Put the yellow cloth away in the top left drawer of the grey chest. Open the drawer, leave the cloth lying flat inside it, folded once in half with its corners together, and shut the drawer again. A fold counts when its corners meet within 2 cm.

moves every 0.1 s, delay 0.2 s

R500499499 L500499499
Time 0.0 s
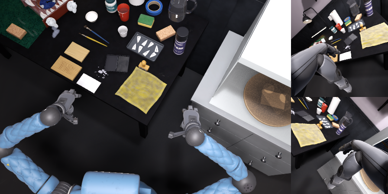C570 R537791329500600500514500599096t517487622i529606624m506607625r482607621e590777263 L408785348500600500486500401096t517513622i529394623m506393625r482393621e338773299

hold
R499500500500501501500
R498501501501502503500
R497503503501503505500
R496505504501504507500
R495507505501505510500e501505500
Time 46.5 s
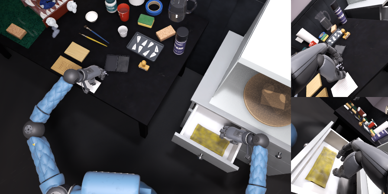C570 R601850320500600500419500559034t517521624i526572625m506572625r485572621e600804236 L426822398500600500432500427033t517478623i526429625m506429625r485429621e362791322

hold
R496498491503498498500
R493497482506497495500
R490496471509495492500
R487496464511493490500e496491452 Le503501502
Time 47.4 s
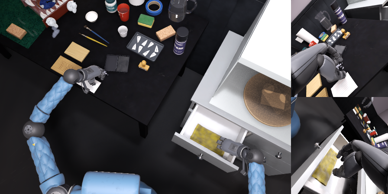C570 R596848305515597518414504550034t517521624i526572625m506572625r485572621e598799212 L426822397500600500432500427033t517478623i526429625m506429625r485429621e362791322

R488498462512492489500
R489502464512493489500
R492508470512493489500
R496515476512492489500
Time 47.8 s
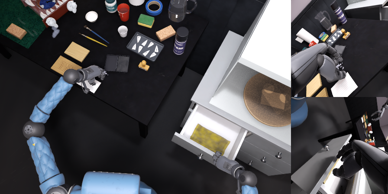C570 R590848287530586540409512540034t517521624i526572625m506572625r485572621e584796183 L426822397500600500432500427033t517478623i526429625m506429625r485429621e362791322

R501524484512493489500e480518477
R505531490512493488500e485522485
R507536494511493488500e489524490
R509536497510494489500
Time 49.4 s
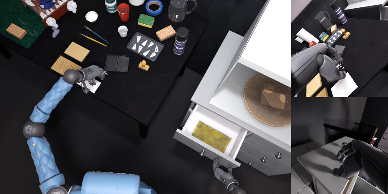C570 R599869289543556571410531530034t517521624i526572625m506572625r485572620e580812179 L426822398500600500432500427033t517478623i526429625m506429625r485429621e362791322

R517498527
R517498529
R518498532
R519498533
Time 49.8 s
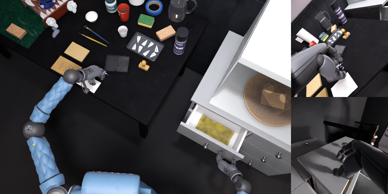C570 R605869299543556571410531530034t517521624i526572625m506572625r485572621e587812189 L426822398500600500432500427033t517478623i526429625m506429625r485429621e362791322

R519498532r500501501
R518498530500500500500
R516499527
R515499525r500501500
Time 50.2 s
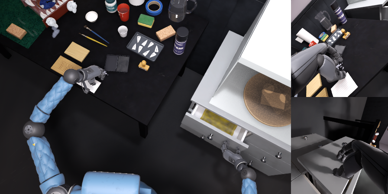C570 R614869313543556571410531530034t517521624i526572625m506572625r485572621e595811204 L426822398500600500432500427033t517478623i526429625m506429625r485429621e362791322

R513498522
R512498520
R510498518
R508498516
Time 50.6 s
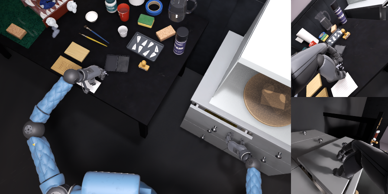C570 R621870324542556571410531529034t517521624i526572625m506572625r485573621e599808217 L426822398500600500432500427033t517478623i526429625m506429625r485429621e362791322

R506498513
R505498510
R503498506
R502498504r500499500
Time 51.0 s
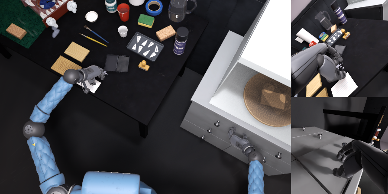C570 R625869332543556571410531530034t517521624i526572625m506572625r485573621e600805226 L426822398500600500432500427033t517478623i526429625m506429625r485429621e362791322

R503498504
hold
hold
hold
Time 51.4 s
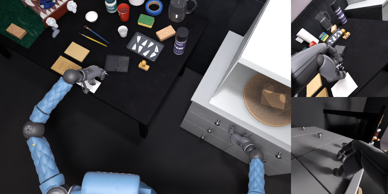C570 R626870333542556572409531528034t517521624i526572625m506572625r485573620e600804229 L426822397500600500432500427033t517478623i526429625m506429625r485429621e362791322

hold
hold
hold
R498496497r500499501
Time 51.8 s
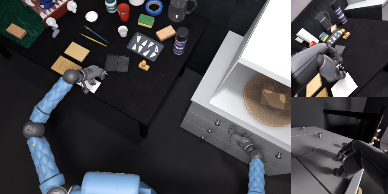C570 R626870333541556572409531528034t517522624i526572625m506572625r485573620e600804229 L426822397500600500432500427033t517478623i526429625m506429625r485429621e362791322

R493494489
R485491475
R479488464
R477487460e491508455
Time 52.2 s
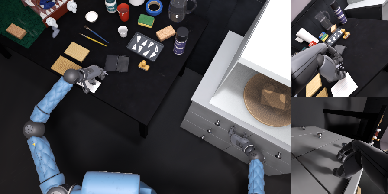C570 R625869332542556571410531529034t517522624i526572625m506572625r485572621e600805226 L426822398500600500432500427033t517478623i526429625m506428625r485429621e362791322

R478488462r500501500e490504459
R482491471
R488495481
R494496491
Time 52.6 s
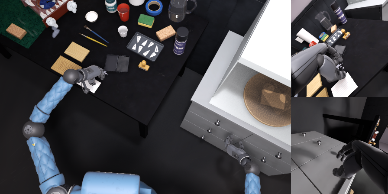C570 R615864316543556571410531530034t517522624i526572625m506572625r485572621e596809205 L426821397500600500432500427033t517478623i526429625m506429625r485429621e362791322

hold
hold
hold
hold
